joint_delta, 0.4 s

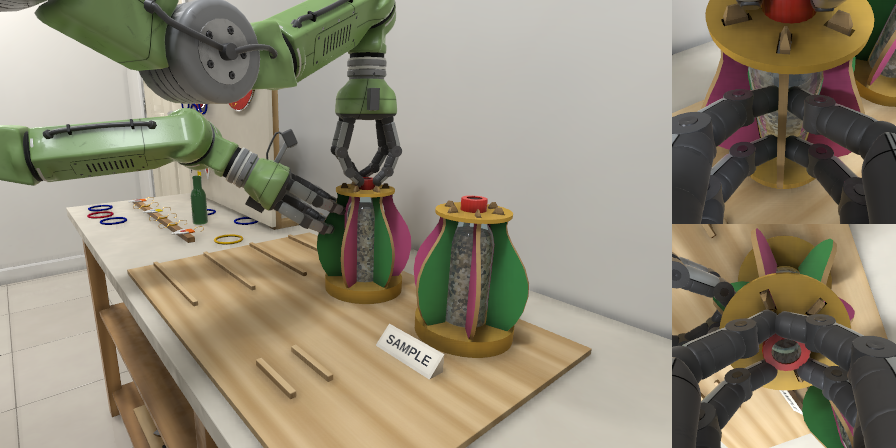R joints -3 52 1 61 116 152 157, 663 -173 954, 0 0 -100, 80 -61 0, 0, tips 19 -10 145, 18 2 143, -18 16 147, -18 -13 146. L joints -26 -7 48 54 36 -45 74, 624 -137 885, 63 -59 -50, -68 -73 0, 0, tips 18 6 145, 18 -8 146, -18 -8 146, -18 6 145. Torso joints 705. Base. Camera 117 -607 1066, 71 65 -27, 67 -74 1

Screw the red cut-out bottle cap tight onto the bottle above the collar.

R501508489500505496574500t500506498i500497499m500485493r500513494 L499499501500499498504500t500472481i500540469m500538473r500466476 B500500500
